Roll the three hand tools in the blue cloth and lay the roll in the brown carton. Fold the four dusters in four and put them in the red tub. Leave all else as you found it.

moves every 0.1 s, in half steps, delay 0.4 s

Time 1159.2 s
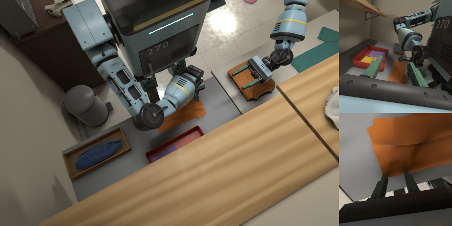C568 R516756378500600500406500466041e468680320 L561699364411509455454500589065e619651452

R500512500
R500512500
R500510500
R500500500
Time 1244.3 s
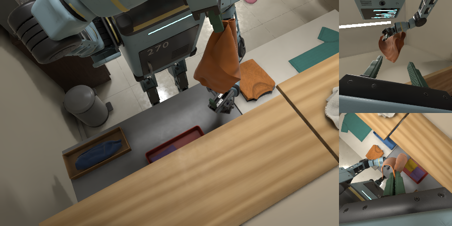C568 R522591338537593495486500401002e435577327 L535673339474404486436528429065e568717423

L505490478487490518500
L502494486493494512500
hold
hold
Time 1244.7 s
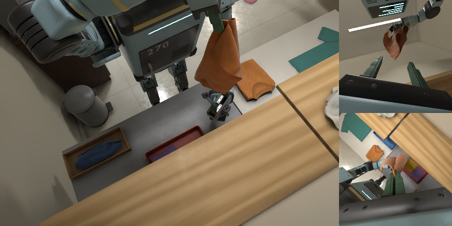C568 R522591338537593495486500401002e435576327 L536670334489401494440511421065e559718414

L502500501
hold
hold
hold
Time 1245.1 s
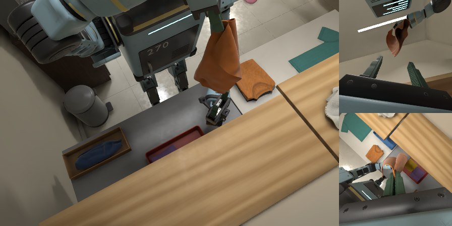C568 R522591338537593495486500401002e435576327 L536669331497400499442503418065e553717408

hold
hold
hold
hold
hold
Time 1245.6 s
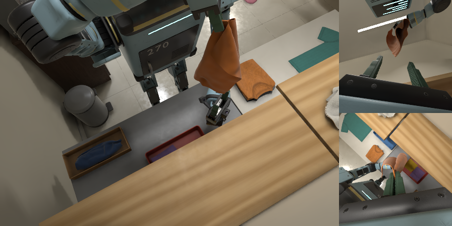C568 R522591338537593495486500401002e435576327 L536669331497400498442503418065e553717408

L497486500500496500500
L496472499500492500500
L496468499500490500500
L496470499500490500500
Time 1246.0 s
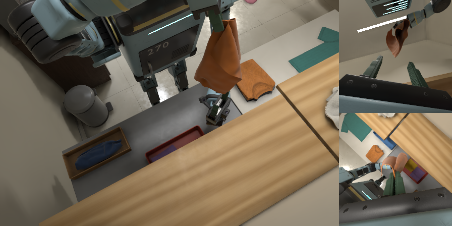C568 R522591338537593495486500401002e435576327 L536669331497400498442503418065e553717408

L496470499500490500500
L497468500500492500500
L499468502
L499468502
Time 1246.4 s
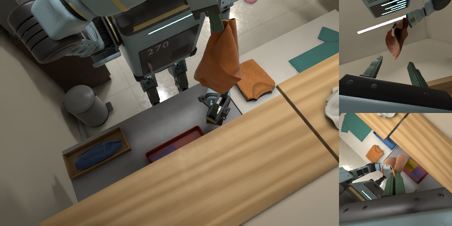C568 R522591338537593495486500401002e435576327 L536664331497400498447503416065e552717408

L497468500e509496495
L498470499
L500484500
hold
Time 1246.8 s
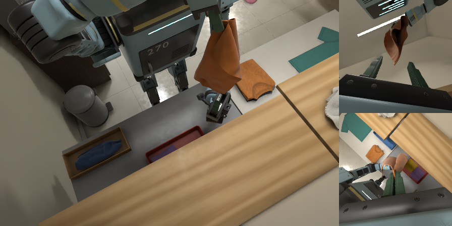C568 R522591338537593495486500401002e435576327 L535658331497400498451503413065e552718408

L500500500
hold
hold
L500500500498500499494
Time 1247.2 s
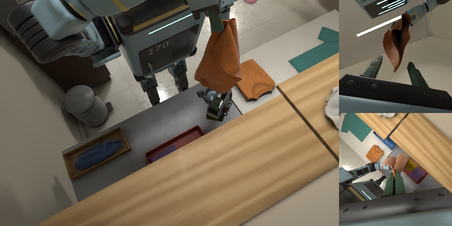C568 R522591338537593495486500401002e435576327 L535651331497400498451503413065e553717408

hold
L500500500500500500494
L500500500502500501494
L500500500500500500494
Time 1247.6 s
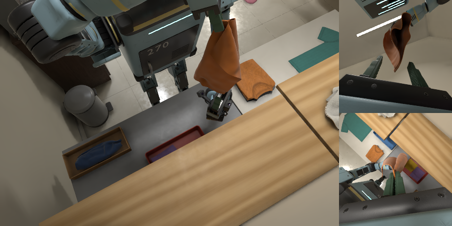C568 R522591338537593495486500401002e435576327 L535651331497400498451503413065e553717408

L500500500500500500494
L500500500500500500495
hold
hold
